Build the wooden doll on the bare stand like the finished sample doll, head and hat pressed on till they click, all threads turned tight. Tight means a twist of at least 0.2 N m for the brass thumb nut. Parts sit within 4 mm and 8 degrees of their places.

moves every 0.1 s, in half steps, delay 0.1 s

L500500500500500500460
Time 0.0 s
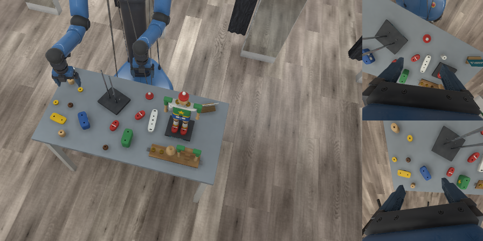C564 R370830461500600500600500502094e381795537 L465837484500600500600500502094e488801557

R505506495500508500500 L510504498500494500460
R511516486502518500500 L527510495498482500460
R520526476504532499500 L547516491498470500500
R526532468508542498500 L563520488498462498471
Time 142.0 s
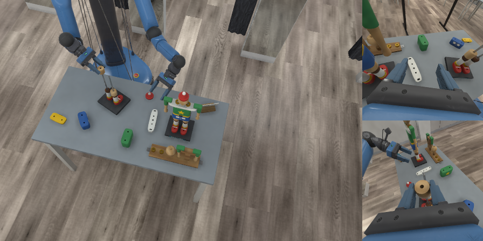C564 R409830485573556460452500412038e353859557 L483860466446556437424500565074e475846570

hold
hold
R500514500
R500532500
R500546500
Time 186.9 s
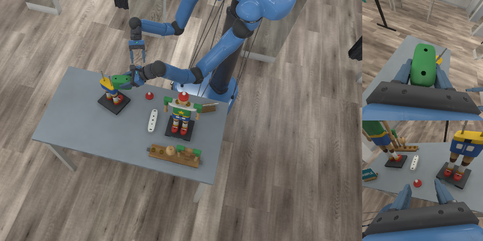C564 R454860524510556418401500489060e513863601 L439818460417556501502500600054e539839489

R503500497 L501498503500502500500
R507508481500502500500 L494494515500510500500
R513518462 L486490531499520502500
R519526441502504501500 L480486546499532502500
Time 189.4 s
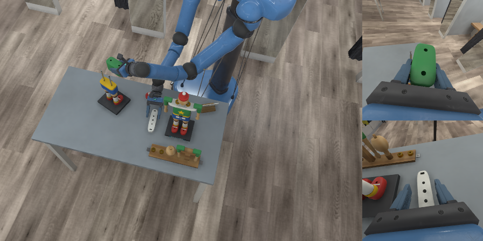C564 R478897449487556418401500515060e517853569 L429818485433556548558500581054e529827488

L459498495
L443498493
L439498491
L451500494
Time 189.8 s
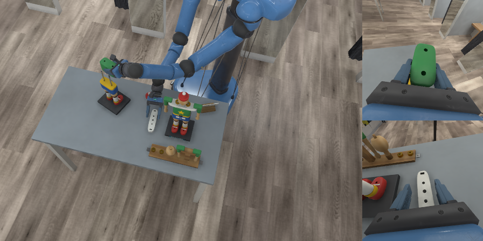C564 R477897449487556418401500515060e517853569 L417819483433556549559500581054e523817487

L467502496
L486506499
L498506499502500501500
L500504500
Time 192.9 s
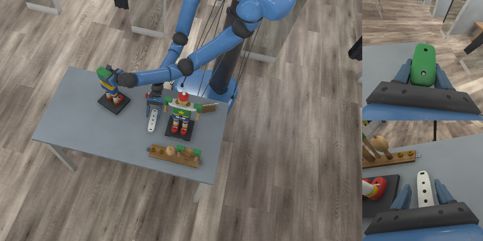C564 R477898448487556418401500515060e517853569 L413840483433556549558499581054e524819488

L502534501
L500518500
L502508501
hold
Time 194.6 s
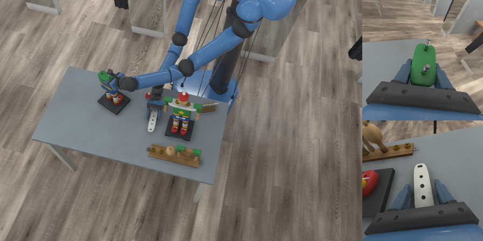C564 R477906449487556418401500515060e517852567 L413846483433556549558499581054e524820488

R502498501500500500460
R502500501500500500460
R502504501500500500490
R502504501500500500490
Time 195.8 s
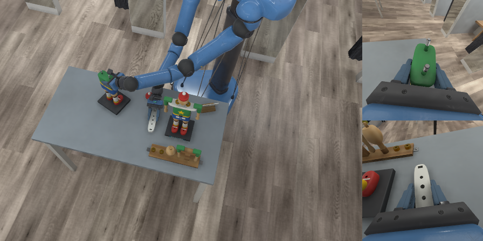C564 R477906449487556418401500515041e517852567 L413846483433556548558500581055e524820488

hold
hold
hold
hold
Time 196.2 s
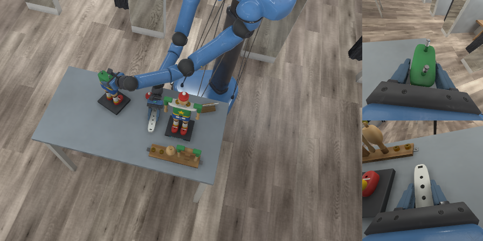C564 R477906449487556418401500515041e517852567 L413846483433556548558500581062e524820488

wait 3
L506496496
L515488489
L524480482
L533472476
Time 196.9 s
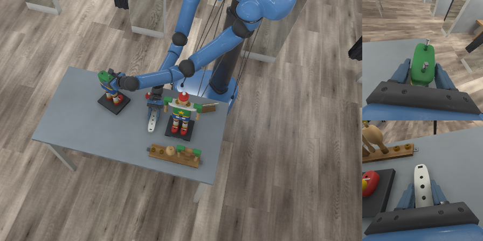C564 R477906449487556418401500515041e517852567 L416843480433556548558500581062e526822487

L543472478500500500480
L549482485
L557494496498500499500
L572504509497502497500
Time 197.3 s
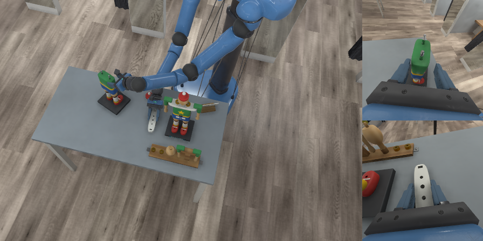C564 R477906449487556418401500515041e517852567 L427839477433557548558501581052e532830487

L587516519496502494500
L601524528495500492500
L609528529495498492500
L612530526497498492500
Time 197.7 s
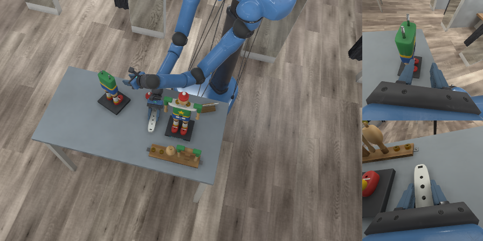C564 R477906449487556418401500515041e517852567 L448843483435562545557501582042e546846492

L613532524497500492500
L614534521498500493500
L611538517498498495500
L610542515498500495500
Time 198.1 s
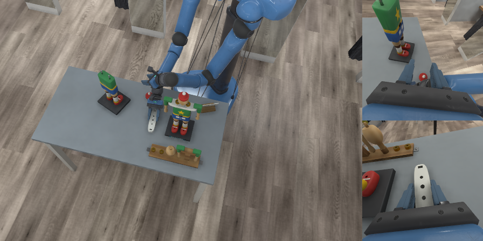C564 R477906449487556418401500515041e517852567 L473851487437566542556501583042e564858500

L607548516498500495500
L603558516
R500496500 L599566517499502497500
R500482500 L592572517500504496500
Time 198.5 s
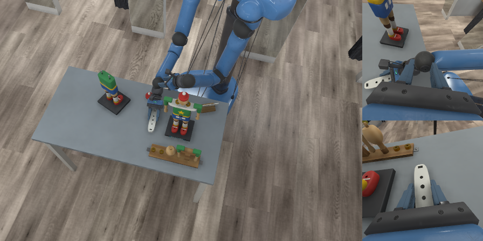C564 R477906449487556418401500515041e517852567 L496863490439568541556501583042e583865511

R500460500497498501500 L581572518500504496500
R500442504493496502500 L568566518499502497500
R500422506487492501500 L554556515499502497500
R499402508480488501500 L542544512499502497500
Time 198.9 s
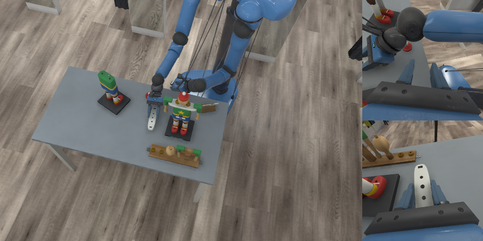C564 R477893449489552415401500512041e517854571 L511877494441569542557500582042e597867523

R498390510476486501500 L528530506498502499500
R499384514474484501500
R499378514476482501500 L502502501
R496378516480482501500
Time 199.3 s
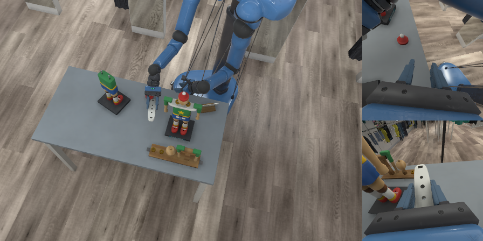C564 R477868452500535406400500500041e516857576 L515881495441569542558500581042e600866527

R496380516485482501500
R496382516487482499500
R499384514492484499500
R503386514498484499500
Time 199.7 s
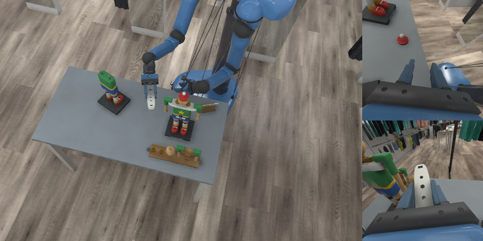C564 R476842456512527404401500487041e511854574 L515881495441570542558500581042e600866526

R516394513506482500500
R532406510516480502500
R549420506526478506500 L500500500
R559436503531478510500
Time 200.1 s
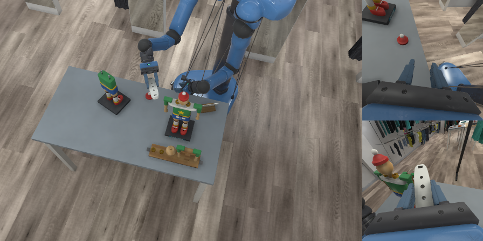C564 R483821458525538411404500473041e505846564 L515881495441570542558500581042e600866526

R554452504531480510500
R545466505524486509500
R531480503517490507500
R514490501
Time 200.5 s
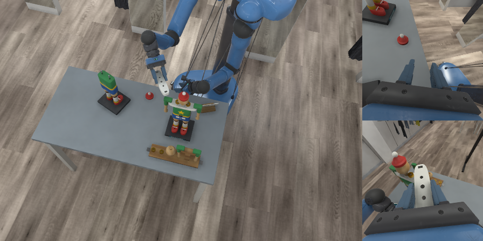C564 R493813459531555423407500462041e503837554 L515881495441570542558500581042e600866526

hold
hold
hold
hold
B501499500
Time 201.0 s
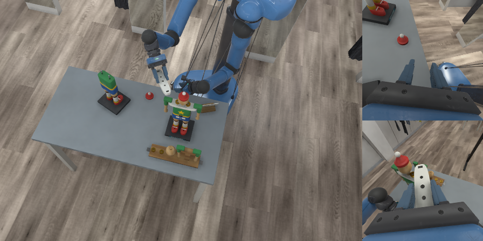C564 R493813459532556423408500461041e503836553 L515881495441570542558500581042e600866526

B504495500
B509490500
B514485500
B518481500
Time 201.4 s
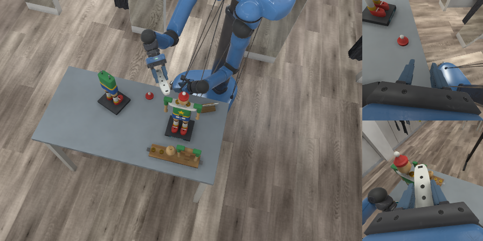C564 R490813460532556423408500462041e498836555 L512881496441569542558501581042e595866528

B522476500
B526472500
B529469501
B532466501
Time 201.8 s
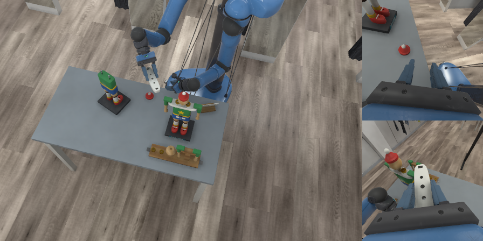C564 R475813463532556423408500461041e482836559 L497881499441569542558500581042e579866532

B534464500
B536462500
B537460501
B538459501
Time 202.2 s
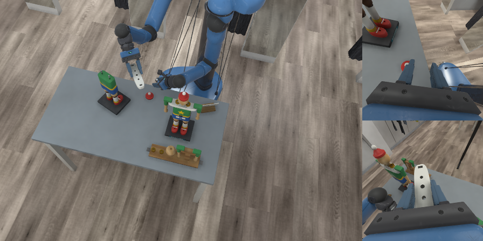C564 R453813469532556423408500461041e460836564 L475881505441569541558500581042e557866537

B538460500
B537460500
B536461501
B534463501
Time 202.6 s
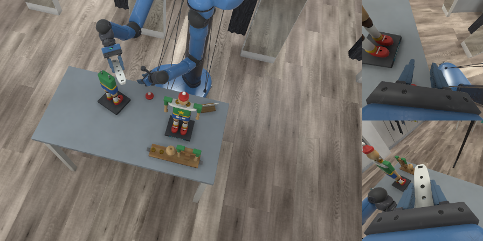C564 R429813474532556423408500461041e436836570 L451881510441570541558500582042e533866543

B532466500
B530468500
B527471500
B523475500
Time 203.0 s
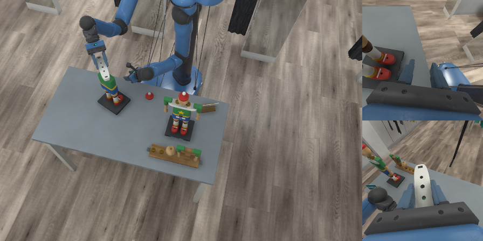C564 R410813479532556423408500461041e417836574 L431881515441570541558500582042e514866548

B519479500
B515484501
B511489501
B506494500
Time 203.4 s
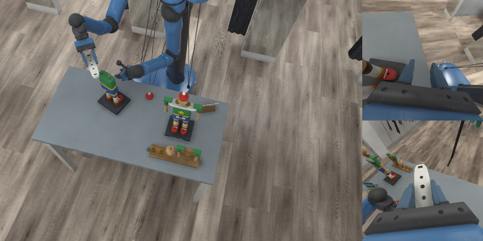C564 R399813482533555423408500461041e409836576 L421881518441570541558500582042e506866550

hold
hold
R517502511498488499500
R530508523496476499500
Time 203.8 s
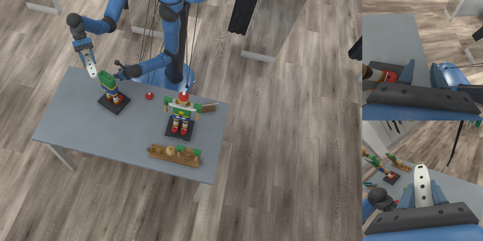C564 R398813482533555424408500460041e407837577 L419881518441570541558500582042e504866550

R538512530496468499500
R542512534497464497500
R542508534498458499500
R537508532501454503500
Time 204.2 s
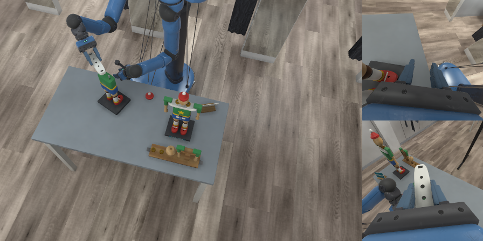C564 R406816489552553433421500438041e406838579 L419881518441570541558500582042e504866550

R526514525505460504500
R518522520504470501500
R510528513502482501500
R504530506
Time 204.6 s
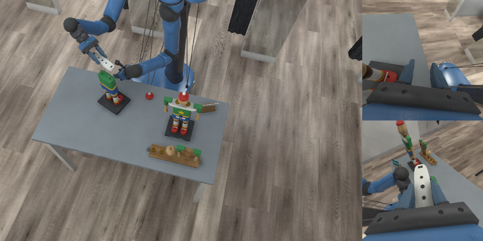C564 R412819494566555449439500420041e405836577 L419881518441570541558500582042e504866550

R502518501
hold
hold
hold
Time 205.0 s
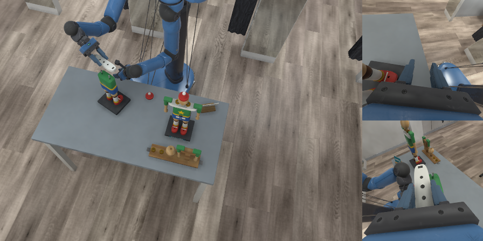C564 R412823494567556451442500419041e406837578 L419881518441570541558500582042e504866550

R501498486
R504498467
R507500455
R506500453
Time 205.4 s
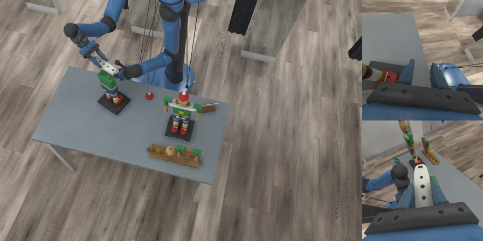C564 R413823490568555452442500419041e406835576 L419881518441570541558500582042e504866550

R505502461
R503504475
R502506490
R501508498
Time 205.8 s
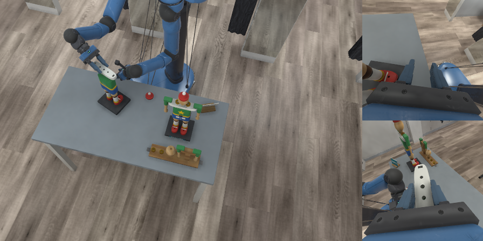C564 R414824482567556451442500419041e406831572 L419881518441570541558500582042e504866550

R500506500502500501500
hold
hold
hold
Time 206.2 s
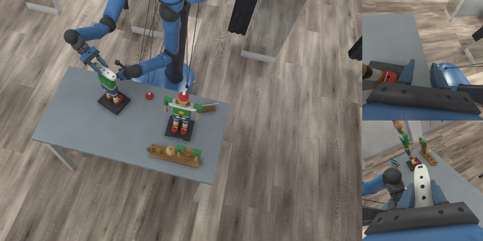C564 R414825482567556452442500419041e407831572 L419881518441570541558500582042e504866550

hold
R499500502498500499500
R499504502
R500508500
R502508501
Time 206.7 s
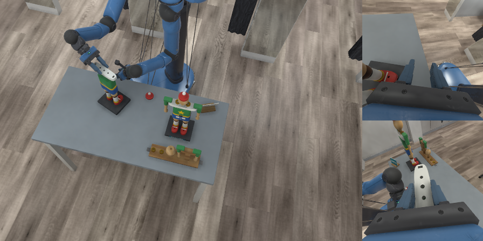C564 R413826482567556452442500419041e407832572 L419881518441570541558500582042e504866550

R502508501
R500508500
R500510500
R500510500
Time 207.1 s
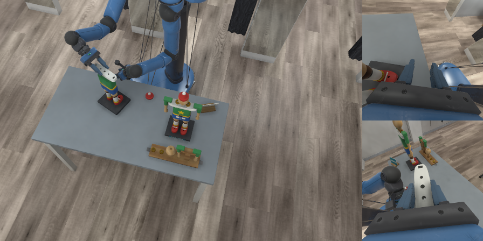C564 R414828482567556452442500419041e407833573 L419881518441570541558500582042e504866550

R500510500
R499510502
R499510502
R500506500
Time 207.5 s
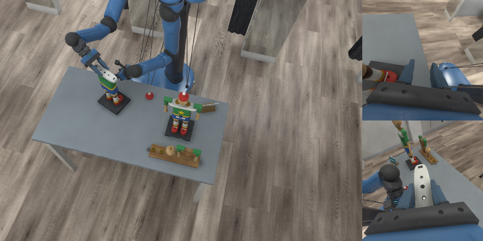C564 R413831482567556452442500419041e407834574 L419881518441570541558500582042e504866550

hold
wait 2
R501508503
R501516503
R500514500
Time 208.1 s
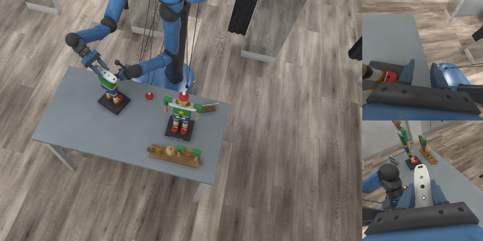C564 R414832482567556452442500419041e408835574 L419881518441570541558500582042e504866550

R500508500
R500504500
hold
hold
